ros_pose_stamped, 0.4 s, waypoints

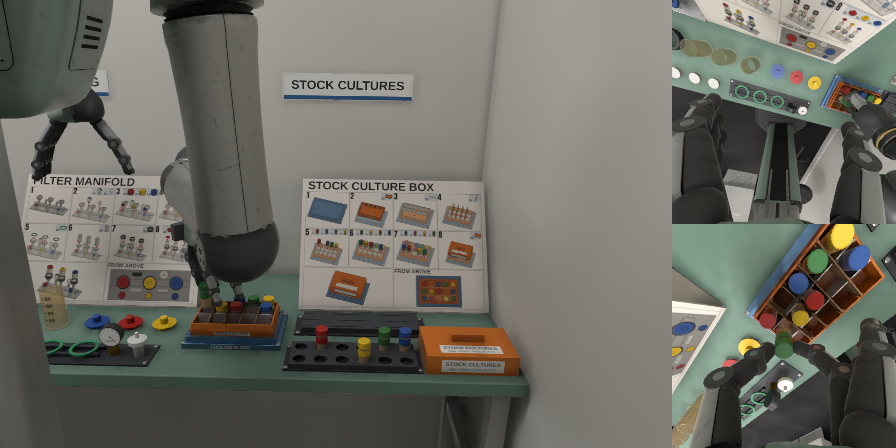R 431 -190 111, 1 1 -100, -84 -54 -1, 17, tips 0 -19 145, 23 86 142, 0 17 146, -23 87 141. L 485 14 334, 0 0 -100, 0 -100 0, 126, tips 0 76 145, 23 -74 147, 0 -74 147, -23 -74 147. Base. Camera -487 -269 529, 93 -18 -32, -19 -98 1
right_pose: {position: {x: 0.4307, y: -0.1899, z: 0.1110}, orientation: {x: -0.878, y: 0.478, z: -0.003, w: 0.006}}
right_gripper: {position: 0.0175}
right_thumb: {thumb_x: 0.0000, thumb_y: -0.0186, thumb_z: 0.1447}
right_index: {index_x: 0.0230, index_y: 0.0861, index_z: 0.1418}
right_middle: {middle_x: 0.0000, middle_y: 0.0165, middle_z: 0.1463}
right_ring: {ring_x: -0.0230, ring_y: 0.0869, ring_z: 0.1414}
left_pose: {position: {x: 0.4852, y: 0.0136, z: 0.3339}, orientation: {x: -1.000, y: 0.000, z: 0.001, w: 0.000}}
left_gripper: {position: 0.1261}
left_thumb: {thumb_x: 0.0000, thumb_y: 0.0758, thumb_z: 0.1449}
left_index: {index_x: 0.0230, index_y: -0.0741, index_z: 0.1465}
left_middle: {middle_x: 0.0000, middle_y: -0.0741, middle_z: 0.1465}
left_ring: {ring_x: -0.0230, ring_y: -0.0741, ring_z: 0.1465}
base: {forward: 0.0000, left: 0.0000, turn_left: 0.000}

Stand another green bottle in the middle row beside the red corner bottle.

right_pose: {position: {x: 0.4310, y: -0.1909, z: 0.0821}, orientation: {x: -0.878, y: 0.478, z: 0.005, w: 0.001}}
right_gripper: {position: 0.0025}
right_thumb: {thumb_x: 0.0000, thumb_y: -0.0141, thumb_z: 0.1432}
right_index: {index_x: 0.0230, index_y: 0.0871, index_z: 0.1408}
right_middle: {middle_x: 0.0000, middle_y: 0.0102, middle_z: 0.1444}
right_ring: {ring_x: -0.0230, ring_y: 0.0904, ring_z: 0.1391}
left_pose: {position: {x: 0.4850, y: 0.0136, z: 0.3338}, orientation: {x: -1.000, y: 0.000, z: 0.002, w: 0.000}}
